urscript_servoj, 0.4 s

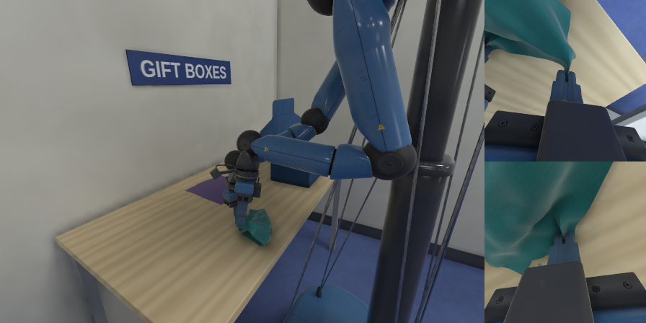R joints -52 25 51 3 -77 -107, 368 174 14, -5 2 -100, 36 93 1, 2. L joints 8 -27 124 -11 -93 -159, 279 287 108, 5 20 -98, -51 85 14, 2. Torso joints 797. Base. Camera -65 743 471, 56 -77 -31, -82 -57 -4
servoj([-0.9101, 0.4354, 0.8984, 0.0530, -1.3431, -1.8729]) # right
rq_move(249) # right
servoj([0.1434, -0.4686, 2.1724, -0.1904, -1.6190, -2.7688]) # left
rq_move(249) # left
set_torso([0.797])
set_base([0.000, 0.000, 0.0000])

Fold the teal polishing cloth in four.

servoj([-0.8927, 0.3695, 1.0837, 0.0376, -1.4305, -1.7020]) # right
rq_move(255) # right
servoj([0.1457, -0.4411, 2.1786, -0.1858, -1.6355, -2.6537]) # left
rq_move(255) # left
